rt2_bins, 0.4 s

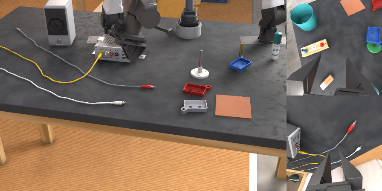R 381 -202 84, 8 -38 -92, 88 47 -11, 28. L 320 330 97, 51 -23 -83, -65 -73 -20, 75. Camera 1470 -117 650, -84 -4 -54, -4 100 -1

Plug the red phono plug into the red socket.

0 150 158 124 150 114 77 161 128 128 128 128 128 128 0
